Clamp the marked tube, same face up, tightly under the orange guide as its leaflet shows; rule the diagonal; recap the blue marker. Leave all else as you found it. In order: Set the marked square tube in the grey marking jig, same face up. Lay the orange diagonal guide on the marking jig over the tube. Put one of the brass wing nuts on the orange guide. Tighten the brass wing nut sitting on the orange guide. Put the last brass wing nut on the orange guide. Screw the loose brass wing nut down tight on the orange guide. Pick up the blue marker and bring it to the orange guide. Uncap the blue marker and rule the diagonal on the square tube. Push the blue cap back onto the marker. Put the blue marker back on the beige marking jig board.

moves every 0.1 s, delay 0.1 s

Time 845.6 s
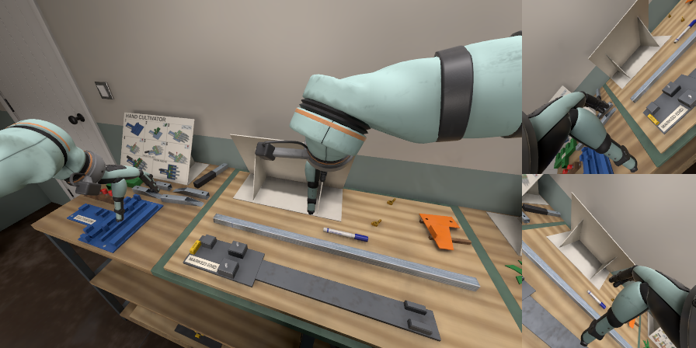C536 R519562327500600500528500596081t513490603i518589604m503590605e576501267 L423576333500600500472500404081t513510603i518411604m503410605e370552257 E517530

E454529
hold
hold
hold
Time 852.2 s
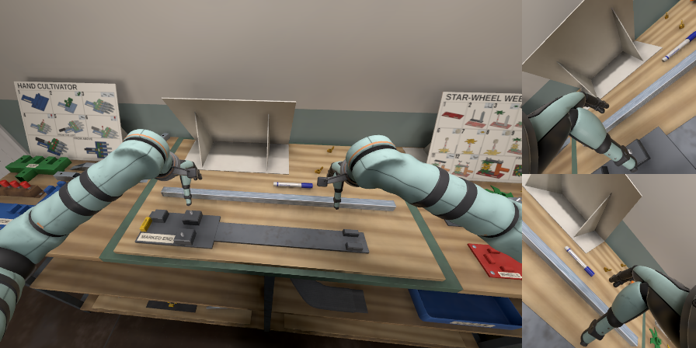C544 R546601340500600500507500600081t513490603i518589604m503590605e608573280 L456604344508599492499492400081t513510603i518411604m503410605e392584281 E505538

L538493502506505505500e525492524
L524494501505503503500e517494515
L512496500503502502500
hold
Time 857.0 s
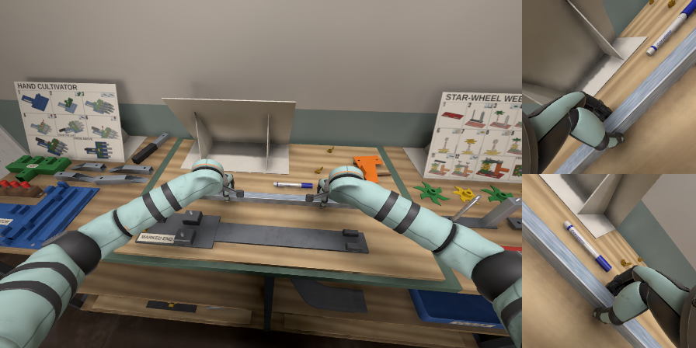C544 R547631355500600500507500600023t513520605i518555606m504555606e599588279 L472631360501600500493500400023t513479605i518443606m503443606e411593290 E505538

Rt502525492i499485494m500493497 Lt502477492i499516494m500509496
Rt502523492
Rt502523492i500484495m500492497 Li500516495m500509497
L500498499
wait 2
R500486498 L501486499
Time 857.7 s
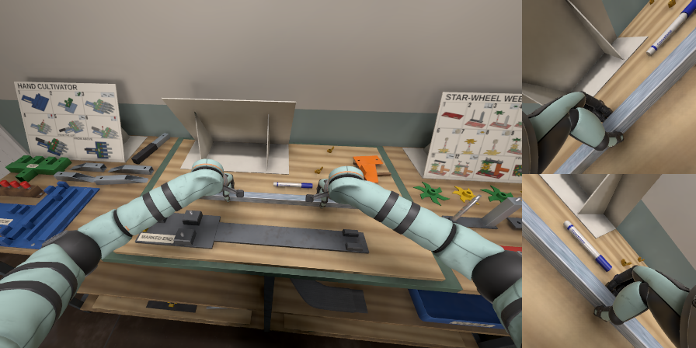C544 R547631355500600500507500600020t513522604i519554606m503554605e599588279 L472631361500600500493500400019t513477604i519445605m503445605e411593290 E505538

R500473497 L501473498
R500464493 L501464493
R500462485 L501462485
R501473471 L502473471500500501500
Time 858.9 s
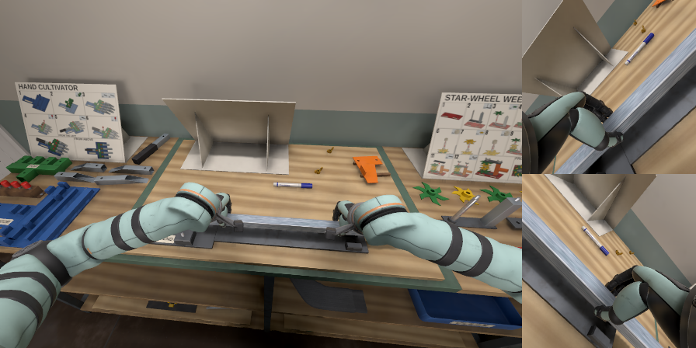C544 R549619323500600501507499600020t513522604i519554606m503554605e615583268 L475619328500600500493500400020t513477604i519446606m503445605e403593285 E505538

Le500501499
hold
L500498498
R499498498 L500499498
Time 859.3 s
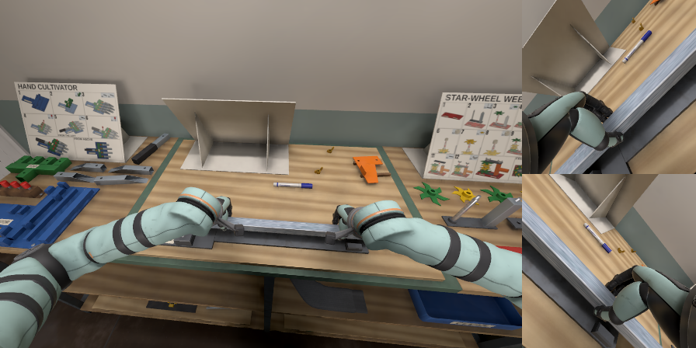C544 R550621322500600500507500600020t513522604i519554606m503554605e615585266 L475621328500600500493500400020t513477604i519446606m503445605e403594284 E505538

R499503500 L500503499
R499508501 L499508500
R499510500 L499510500
R499511499 L500510499
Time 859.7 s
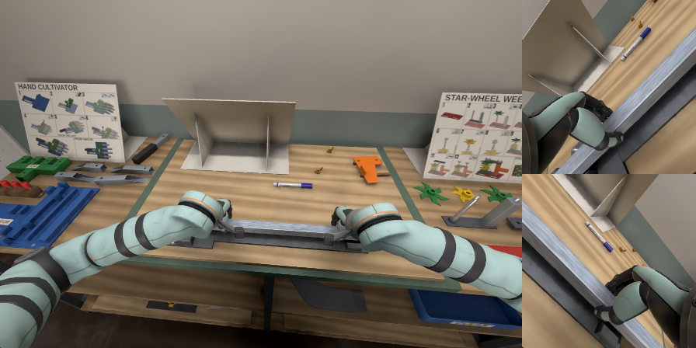C544 R549623323500600500507500600020t513522604i519554606m503554605e615586266 L475623328500600500493500400020t513477604i519446606m503445605e403595283 E505538

R499511499 L500511498
R499509499 L500510498
R497506499 L498506499
R494503499 L495503499
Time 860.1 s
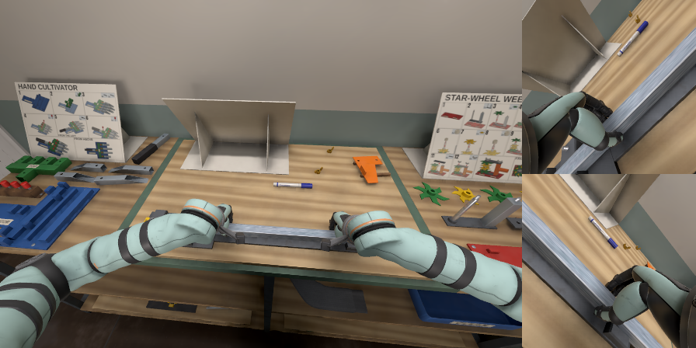C544 R549629323500600500507500600020t513522604i519554606m503554605e614589264 L474629328500600500493500400019t513477604i519446606m503445605e403597281 E505538

R492500500 L493500499t503477492i498515494
R491500500 L492500500
L494500500
hold
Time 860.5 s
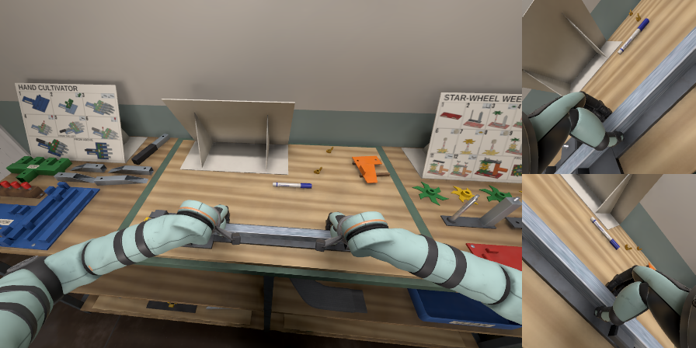C544 R547630323500600500507500600020t512522604i519553606m503554605e611591266 L472630329500600500493500400019t514477604i518446605m504445605e400597280 E505538

hold
R497499499t502512497i499492497m501496499 L497500499t501488497i500508498m500504499
Rt500501500i500500501m500500501 L498499499t499500500i501500500m500501500
R497499499t500499500i500501500m500501500 Lt500501500i500499500m500499500
Rt500499500i500502500m500502500 Lt500502500i499499500m500498500
Rt501498499i500502499m500502499 Lt500502500i499498500m500498500
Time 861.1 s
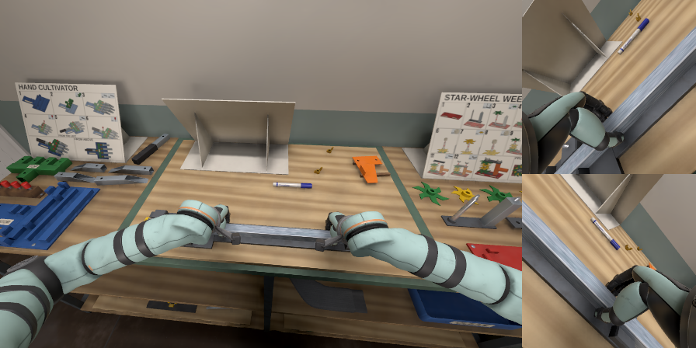C544 R547630323500600500507500600022t511520605i518555606m503555606e611591266 L472630328500600500493500400022t513478605i518444606m504444606e400597280 E505538

R500496498t501498500i500503500m500503500 L499496498t500502500i500498500m500497500
R500485498t501492500i500510500m500508500 L500485498t500508500i500491500m500492500
R501473499t501498500i500505500m500503500 L499472499t500502500i500498500m500498500
R507466500500501500500m500503500 L492464499500499500500t499502500i500498500m500498500
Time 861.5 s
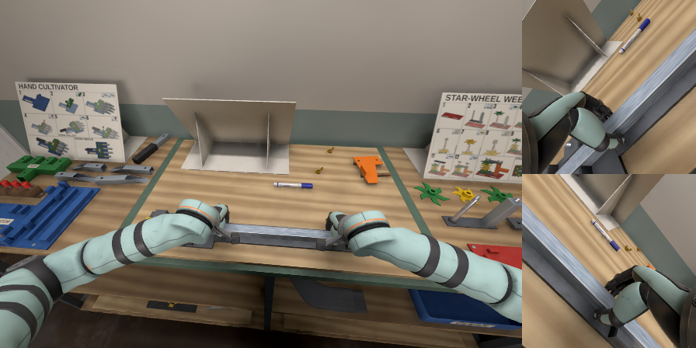C544 R547627323500600500507500600029t512517604i519559606m503559605e612590266 L472627328500600500493500400029t513482605i518441606m503440606e401596280 E505538

R514464501500503500500i499499500 L482462499500498500500
R528470503500507500500 L468470498500496500500
R541479504500511500500 L456479498500495500500
R547484505500512500500 L450483498500495500500
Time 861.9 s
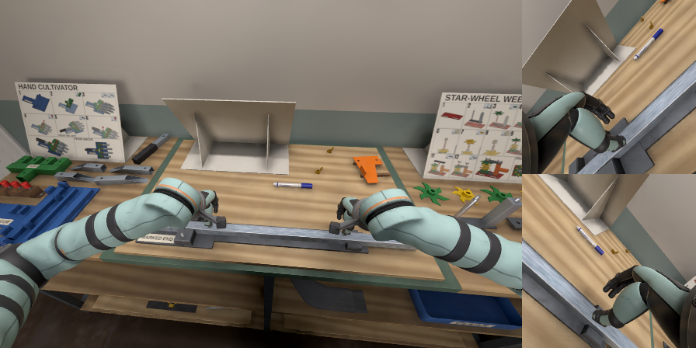C544 R554614324500600500512500599033t512516604i518562606m503562605e617581267 L464613328500600500496500400033t513484605i518439606m503438606e394588281 E505538

R547487505500512499500 L449484498500494500500
R540489504500510499500 L449485497500494501500
R530491503500508500500 L450486498499494501500
R517495501 L456487499500495500500t500499500
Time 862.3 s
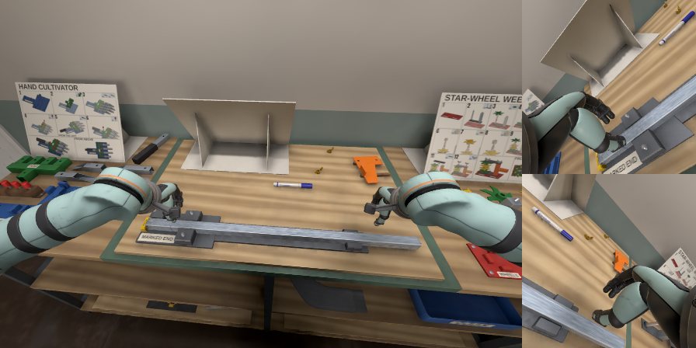C544 R573608327500600500529500596033t512517604i518561606m503562605e626572259 L442607327500600500504500400033t513484605i518439606m503438606e378576268 E505538

L465489499500496500500
L481493499
L494497499
hold
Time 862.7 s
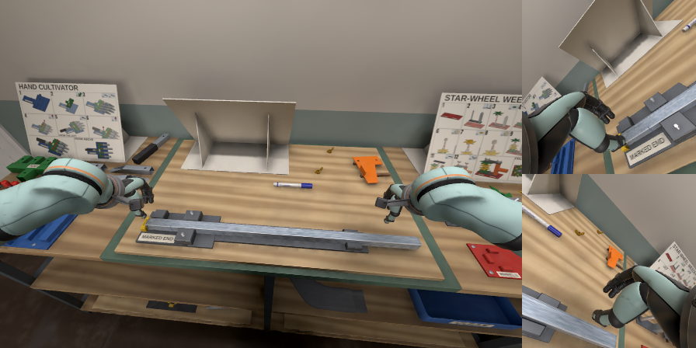C544 R578607327500600500532500595033t512517604i518561606m503562605e628570257 L428603327501600500510500400032t513483605i518439606m503438606e371566257 E505538

hold
B500500501
L500499498 B502502508
B504506521
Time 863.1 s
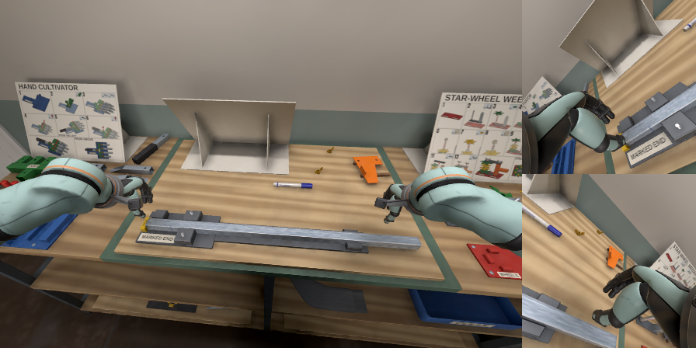C544 R577607327500600500532500595033t512517604i518561606m503562605e627570257 L427602327500600500510500401032t513483605i518439606m503438606e371566257 E505538

B507509535
B509512547
B511515558
B513517566
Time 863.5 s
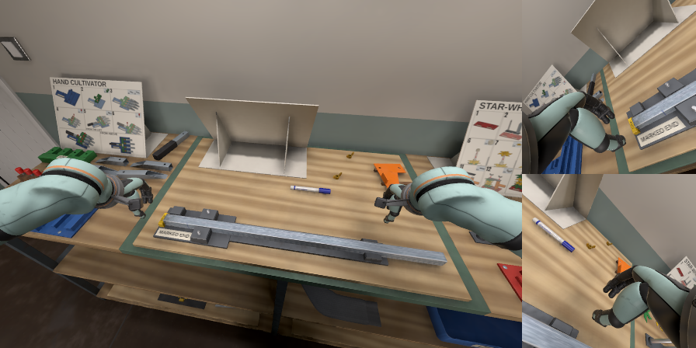C543 R577607328500600500532500595033t512517604i518561606m503562605e625571261 L427602327500600500510500401032t513483605i518439606m503438606e369566255 E505538

B513518571
B513519572
B513518569
B512517563
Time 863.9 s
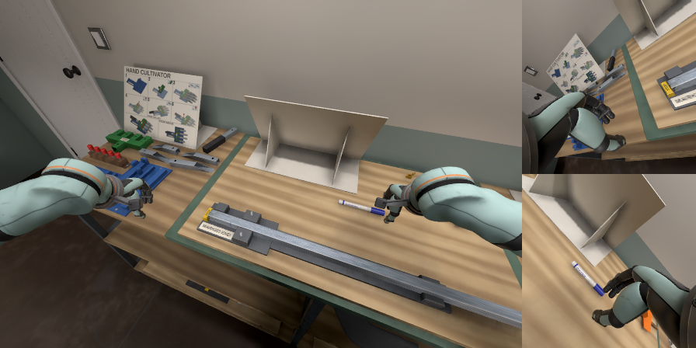C544 R577607327500600500532500595033t512517604i518561606m503562605e627570256 L427603326500600500510500401032t513483605i518439606m503438606e371565256 E505538

B510514555
B509511544
B506508531
B503504516
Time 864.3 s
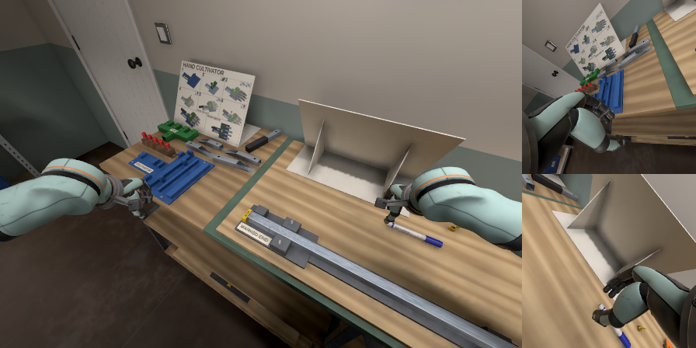C544 R578607327500600500532500595033t512517604i518561606m503562605e628570256 L428603326501600500510500400032t513483605i518439606m503438606e372565256 E505538

hold
hold
hold
hold
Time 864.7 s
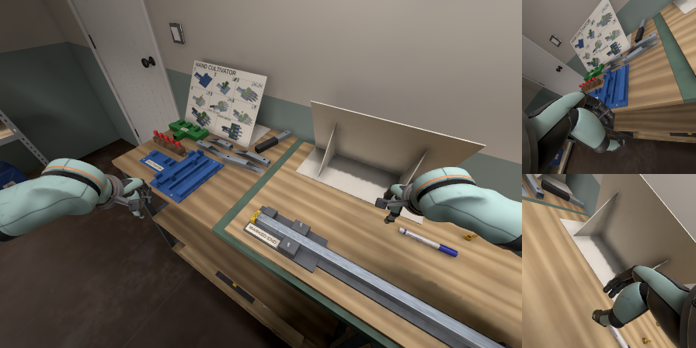C544 R578607327500600500532500595033t512517604i518561606m503562605e628570257 L427603327500600500510500400032t513483605i518439606m503438606e371565257 E505538

hold
hold
hold
hold
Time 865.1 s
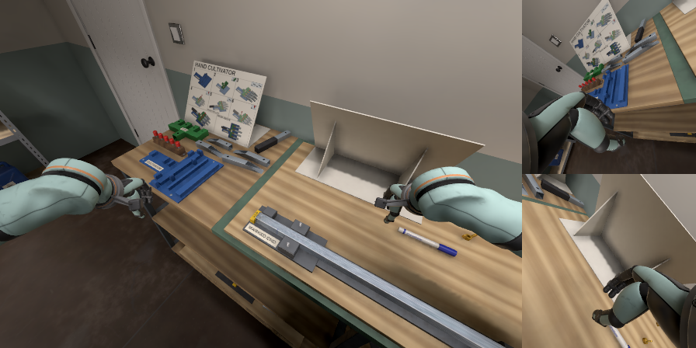C544 R577607327500600500532500595033t512517604i518561606m503562605e627570257 L427603327500600500510500401032t513483605i518439606m503438606e371566257 E505538

E497501
E479503
E449508
E416513
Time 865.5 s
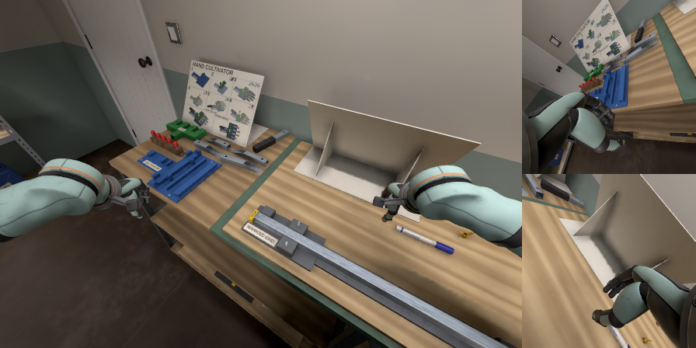C544 R575607329500600500530500595033t512517604i518561606m503562605e627570260 L425603325500600500512500401032t513483605i518439606m503438606e370565254 E504538

E393517
E387517
E400515
E430511
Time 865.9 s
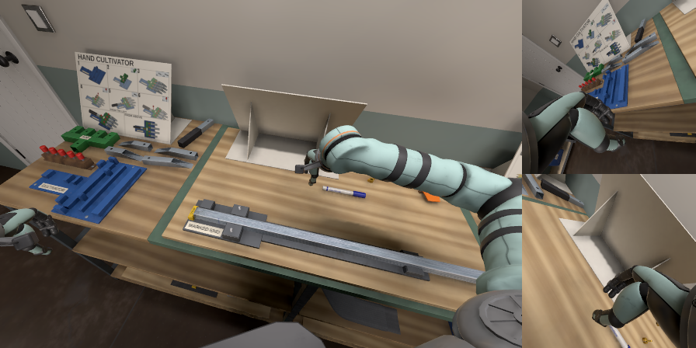C547 R529606350500600500490500600033t512517604i518561606m503562605e604569307 L393601288500600500550500414032t513483605i518439606m503438606e370564201 E481541

hold
hold
hold
hold
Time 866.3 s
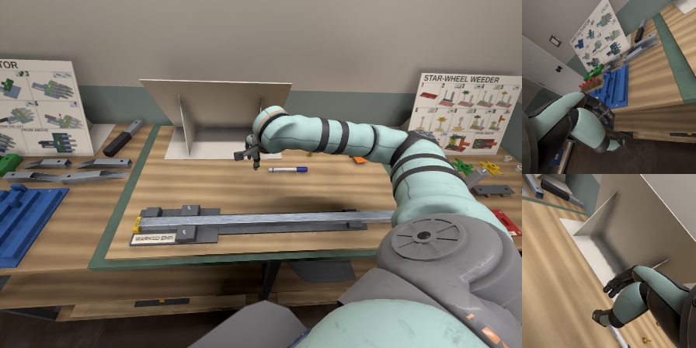C548 R499605354500600500467500594033t512517604i518561606m503562605e582569329 L381601261500600500569500428032t513483605i518439606m503438606e380564171 E467544

hold
hold
R503499500500501500500
R515498502500507499500
R530498505499514498500
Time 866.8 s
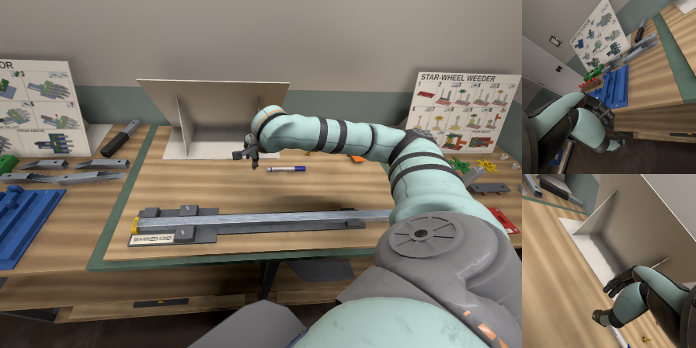C548 R500606354500600500469500595033t512517604i518561606m503562605e582568330 L381601260500600500570500428032t513483605i518439606m503438606e381564171 E467544

R544498509498521498500
R554498511498526497500
R559497512498528496500
R560497513498529496500
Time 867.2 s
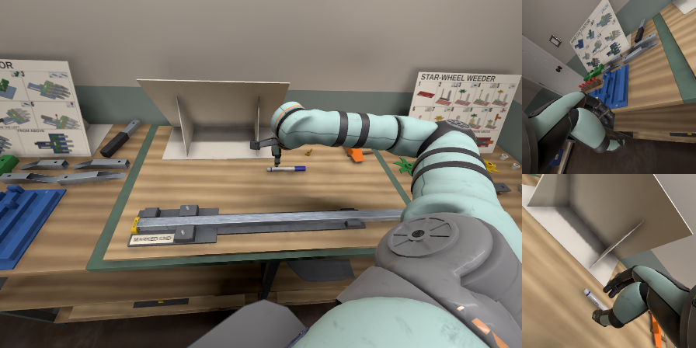C548 R520605359503600497501503600033t512517604i518561606m503562605e591560326 L381601260500600500570500428032t513483605i518439606m503438606e381564171 E467544

R560498514498530495500
R559499516498530495500
R558501519498530495500
R556503522498530496500
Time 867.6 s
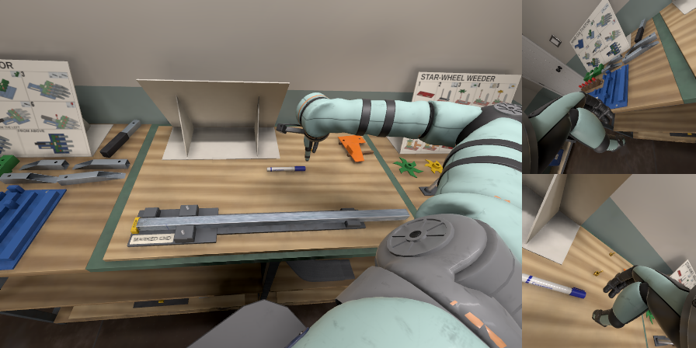C548 R545605366506599491545505589033t512517604i518561606m503562605e600548320 L381601260500600500570500428032t513483605i518439606m503438606e381564171 E467544

R554505526498528496500
R553507530498527496500
R550509534499526496500
R546511537499525496500
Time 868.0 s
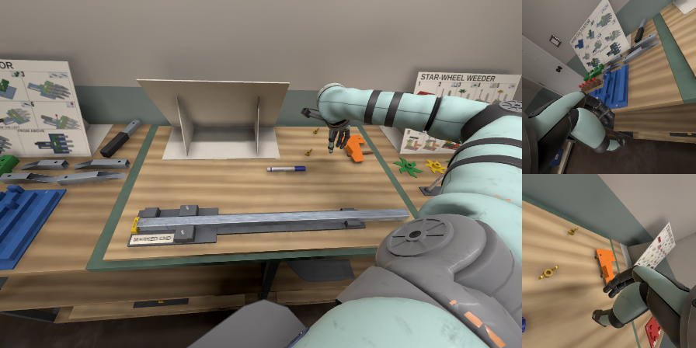C548 R568608379506599485578505563032t512517604i518561606m503562605e601546319 L381601260500600500570500428032t513483605i518439606m503438606e380564171 E467544

R544513538499524496500
R541513537499523496500
R533510529500519496500
R523507520500514497500
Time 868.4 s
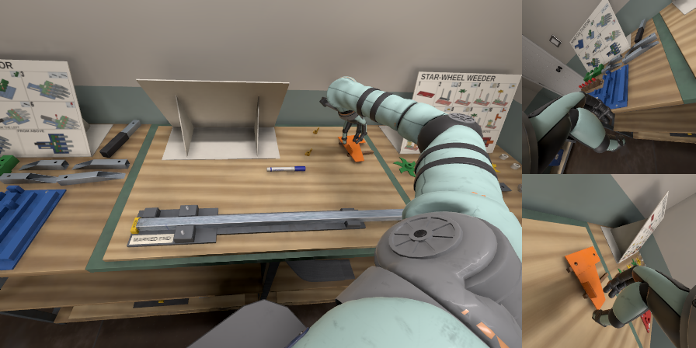C549 R586614395504598480595502531032t512517604i518561606m503562605e591557326 L381601260500600500570500428032t513483605i518439606m503438606e380564170 E467544

R512503510501507498500
hold
hold
hold
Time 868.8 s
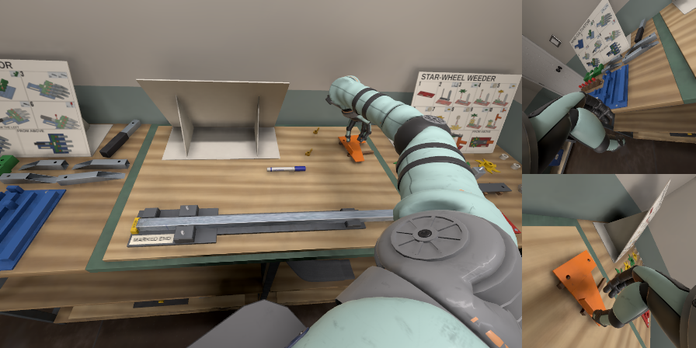C549 R591616399504598479598501522032t512517604i518561606m503562605e584561330 L381601260500600500570500428032t513483605i518439606m503438606e381564170 E467544

R500509500500499499500t500502500i500496499m500497500
R499520500t500504500m500499500
R498522500t502517496i500488497m500494498
R499518499t500503500i500499500m500498500
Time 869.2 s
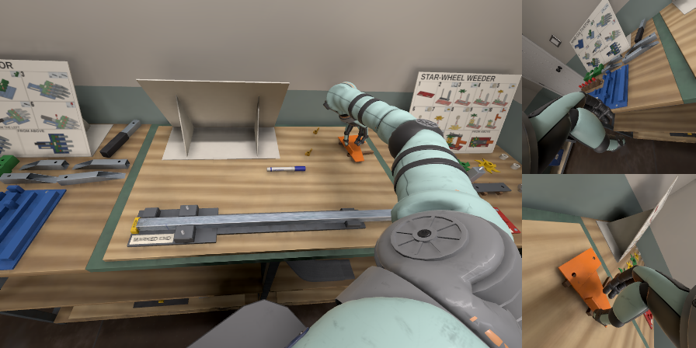C548 R591622399505598479597500523028t513519604i518558605m503560605e582564330 L381601260500600500570500428032t513483605i518439606m503438606e380564170 E467544

R500510499t501512497i500493498m500495499
Rt499494502i500505501m500500501
Ri500503501
Rt499496502i500502502m500499501
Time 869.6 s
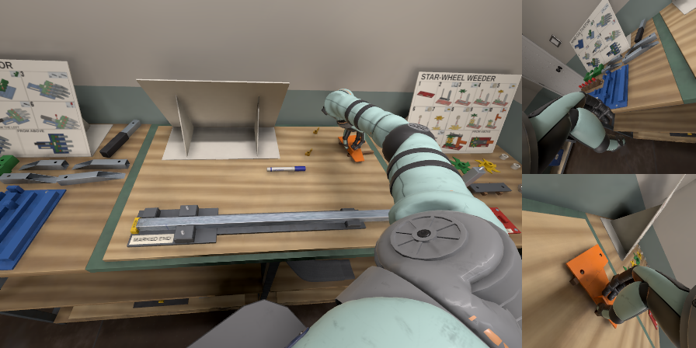C549 R591626400505598480597500523017t513526603i518554604m503556605e580566331 L381601260500600500570500428032t513483605i518439606m503438606e380564170 E467544

Rt500503501i500498501m500496501
Ri500496500m500495500
Rt500506500i500494500m500494500
Rt500506500i500494500m500494500
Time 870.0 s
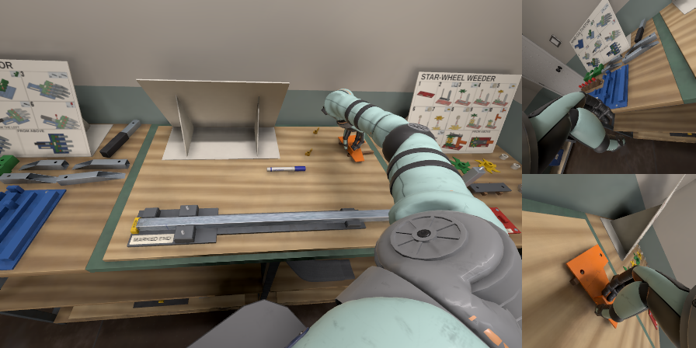C549 R591626400505598480597500523015t513526605i518554605m503553606e580566331 L381601260500600500570500428032t513483605i518439606m503438606e380564170 E467544

Rt500505500i500495500m500495500
Rt500505500i500494500m500494500
Rt500501500i500494500m500494500
Ri500494500m500494500
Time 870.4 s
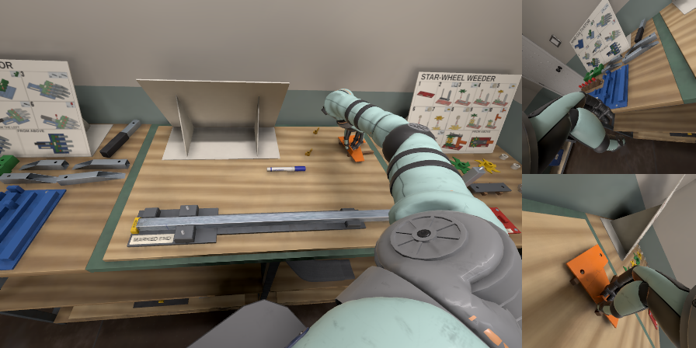C548 R591626400505598480597500523004t513531605i518547606m503547606e580566331 L381601260500600500570500428032t513483605i518439606m503438606e381564170 E467544

Rt501510497i500495498m500498499
Rt503526488i499486492m501493495
Rt506539477i498478486m501489492
Rt506540473i497476484m501487491
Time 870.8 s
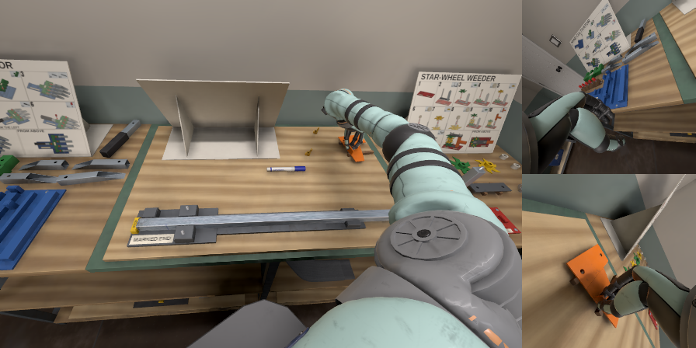C549 R591626400505598480597500523000t513533604i519544605m503544605e580566331 L381601260500600500570500428032t513483605i518439606m503438606e380564170 E467544

Rm500486492
R500498498t506538474i497475484
R500491498
R500479498m500486491
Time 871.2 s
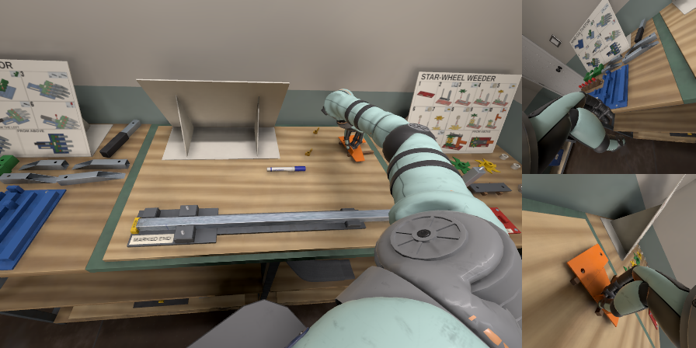C549 R591626399505598480597500523000t513534604i518544605m505545605e580566331 L381601260500600500570500428032t513483605i518439606m503438606e380564170 E467544

R500473496500495500500
R499475490500487500500
R499480485501478500500
R499486482501471501500t506536476i498473483m502485491
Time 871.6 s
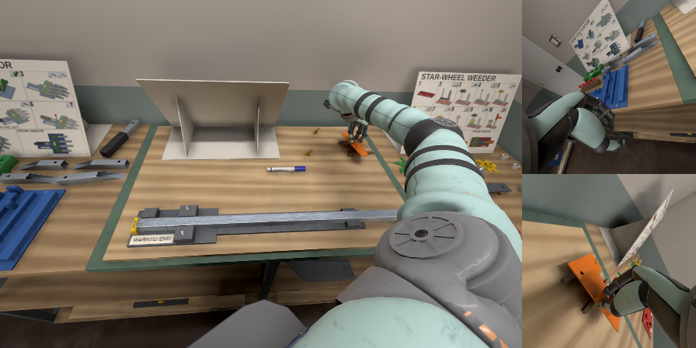C549 R590616397508598481593499536000t513536603i518545605m502545605e588561327 L381601260500600500570500428032t513483605i518439606m503438606e381563170 E467544

R499490479501467501500
R498491478501466500500
R497491479501466500500
R497492479500466501500
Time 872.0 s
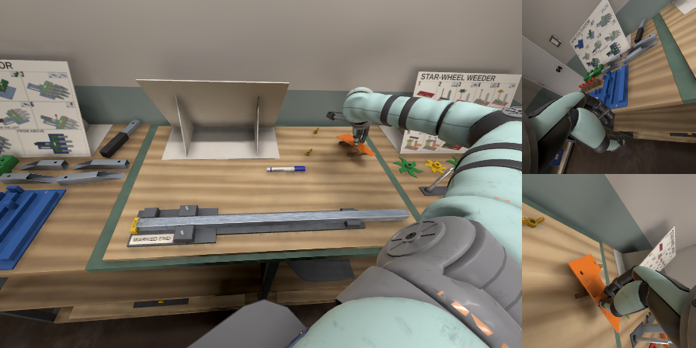C548 R590613389516598489565498576000t513536603i517545605m504545605e603547316 L381601260500600500570500428032t513483605i518439606m503438606e380564170 E467544

R498492478500466501500
R498492478501466501500
R497492479501466501500
R497492479501465500500
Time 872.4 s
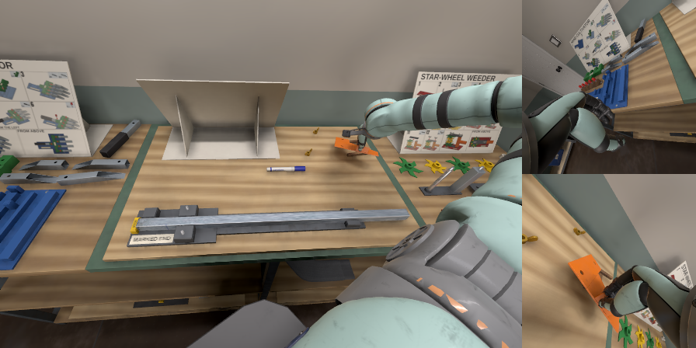C548 R589611381519598499519497598000t513536603i517545605m504545605e605526307 L381601260500600500570500428032t513483605i518439606m503438606e380564171 E467544

R497492480501465500500
R496493480501466501500
R496494480500466501500
R495495481500465501500
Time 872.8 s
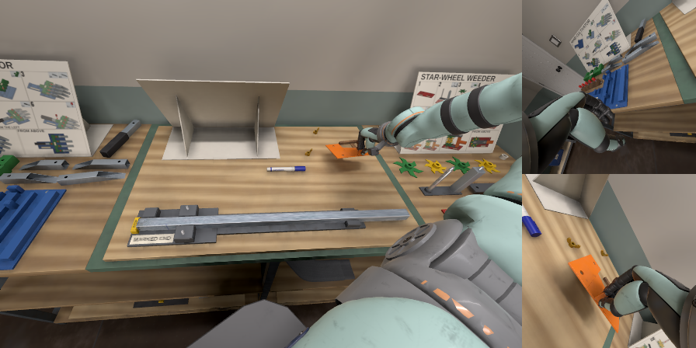C548 R587609374517598509474496596000t513536603i517546605m504545605e603513300 L381601260500600500570500428032t513483605i518439606m503438606e380564171 E467544

R494495482500465501500
R493495483501466500500
R484495480501467500500
R468494474500467501500t505535477m500484490
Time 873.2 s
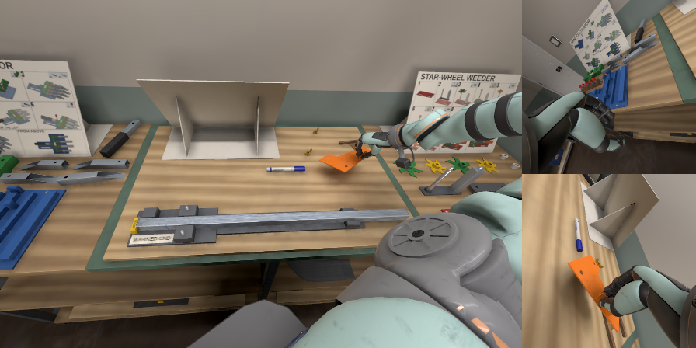C548 R583607366509598518425495566000t513536603i517546605m504545605e608514293 L381601261500600500570500428032t513483605i518439606m503438606e380564171 E467544

R454494472499469501500
R442495476499471501500
R436497480499472502500
R434498483499473502500
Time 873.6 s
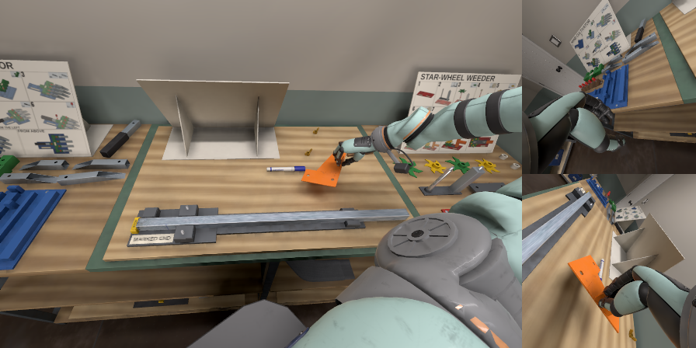C548 R565606356501598520405495532000t513536603i517546605m504545605e608514294 L381601261500600500570500428032t513483605i518439606m503438606e380564171 E467544

R434498484499473501500
R434498483499473502500
R434498483499473502500
R434497484499474502500e495562536
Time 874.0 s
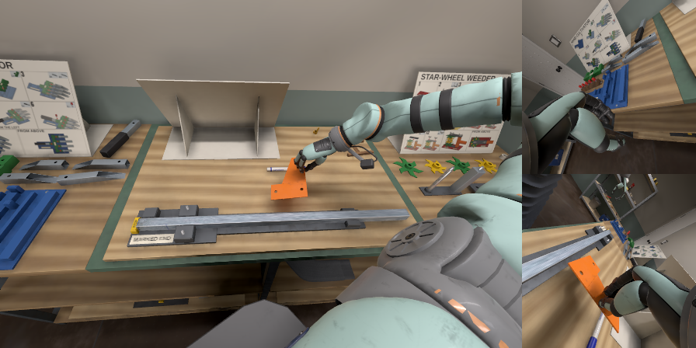C548 R537606349493598517401494492000t513536603i517546605m504545605e606522304 L381601260500600500570500428032t513483605i518439606m503438606e380564171 E467544

R435497485499474502500e484563539
R434498484500474501500
R434498484500474501500
R434497484500474501500
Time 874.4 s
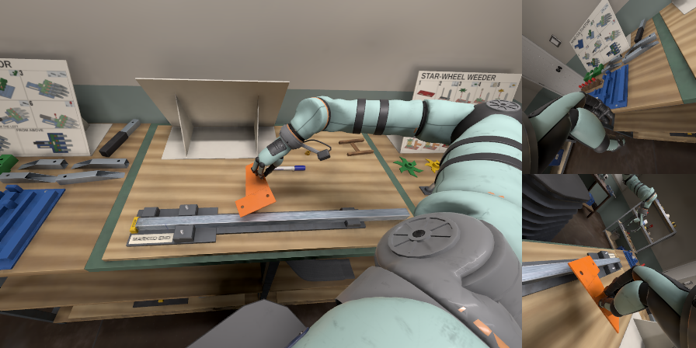C549 R504606340485598510414493449000t513536603i517546605m504545605e598547321 L381600260500600500570500428032t513483605i518439606m503438606e380563170 E467544

R435497483500474502500
R435498483499473502500
R437500484499471501500
R438503484500469501500t505534478i498472482m500483489
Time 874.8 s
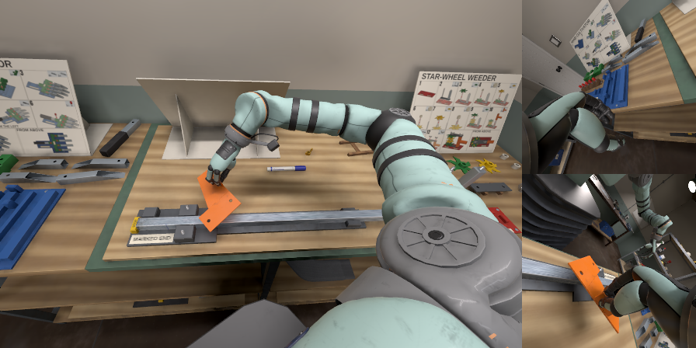C549 R476606333481598502442491419000t513536603i517546605m504545605e570562335 L381600260500600500570500428032t513483605i518439606m503438606e381563170 E467544

R442506486500468501500
R448509488499467501500
R456509489499470501500
R465508491500475501500
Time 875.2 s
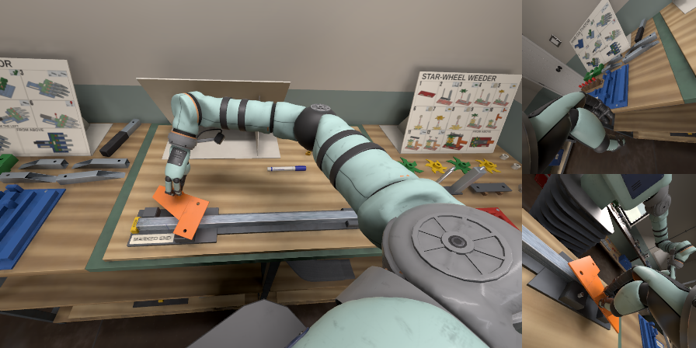C549 R451610327483598491488489401000t513536603i518545605m504545605e533563337 L382600260500600500570500428032t513483605i518439606m503438606e381563170 E467544

R478505494501483501500
hold
R501499500
R503498501
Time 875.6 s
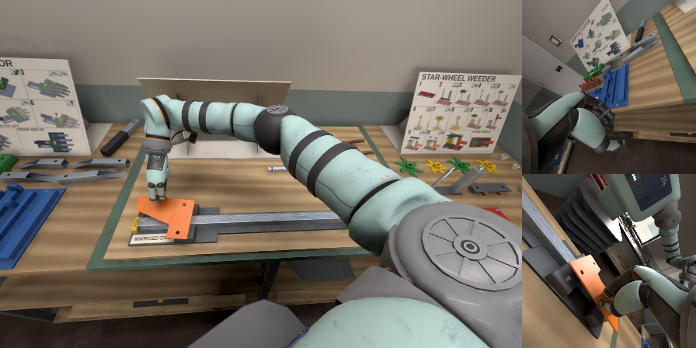C549 R443613325484598488509489401000t513536603i518545605m504545605e513560330 L382600260500600500570500428032t513483605i518439606m503438606e382563170 E467544

hold
hold
R501499500498496500500
R502501501495493500500
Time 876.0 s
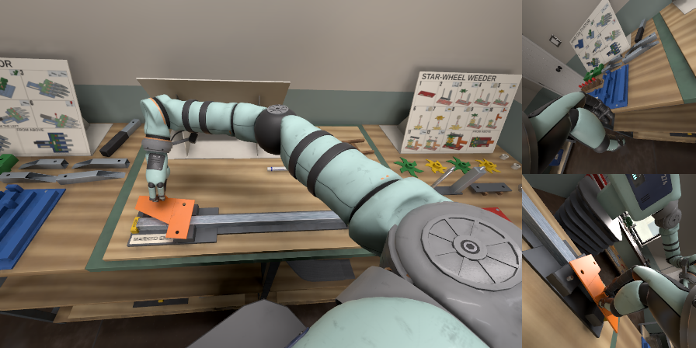C549 R443613325484598487509489401000t513536603i518546605m504545605e512560330 L382600260500600500570500428032t513483605i518439606m503438606e381563170 E467544

R502502501495492500500
R502501501496492501500
R502501500
R503502499499499500500
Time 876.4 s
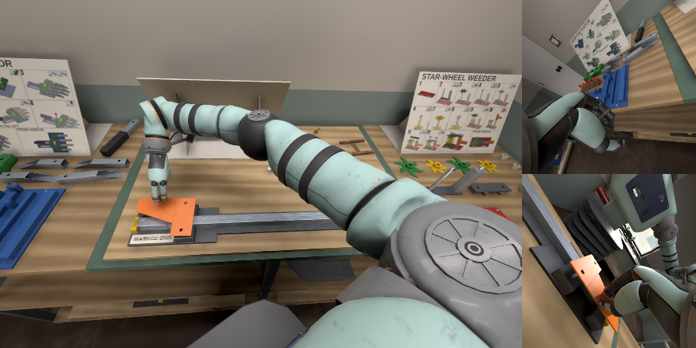C549 R443614326485597479520482404000t513536603i518546605m504545605e505560325 L382600260500600500570500428032t513483605i518439606m503438606e381563170 E467544

R502501498
R501499498
R502499498
R503500498
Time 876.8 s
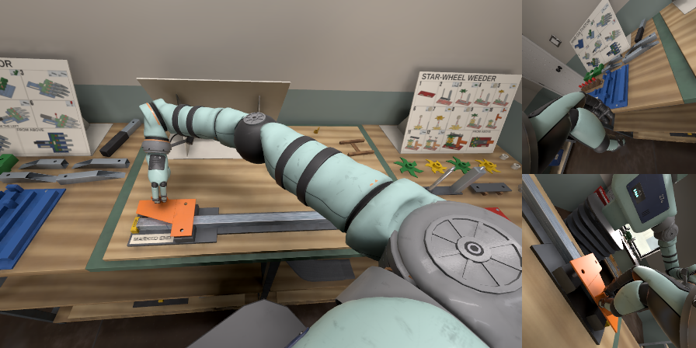C549 R443615326486597478521481404000t513536603i518545605m504545605e503561324 L382600260500600500570500428032t513483605i518439606m503438606e381563170 E467544

R504500499
R504500500
R503500500
R502500500
